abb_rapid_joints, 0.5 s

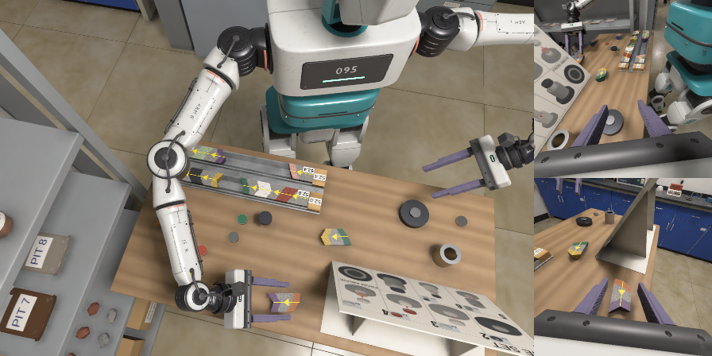R joints 78 39 -97 48 -33 68 -94, 604 -195 67, 8 78 -63, 99 -10 0, 68. L joints 81 89 -94 114 -45 63 -83, 349 245 131, 0 -77 -64, -100 -1 0, 68. Torso joints 394. Base. Camera 670 -229 1032, -39 3 -92, 11 99 -2
T_ROB_R: MoveAbsJ [78.2,39.3,-96.7,48.4,-33.2,68.1,-94.1], vmax, fine, tool0;
T_ROB_R: g_MoveTo 68.1;
T_ROB_L: MoveAbsJ [80.5,88.9,-94.0,113.8,-44.6,62.5,-82.8], vmax, fine, tool0;
T_ROB_L: g_MoveTo 68.1;
Set_torso [394.0];
Set_base [0.0,0.0,0.0];

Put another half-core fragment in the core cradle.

T_ROB_R: MoveAbsJ [75.9,37.4,-96.1,45.7,-33.2,67.4,-95.9], vmax, fine, tool0;
Set_base [-0.1,0.0,0.0];
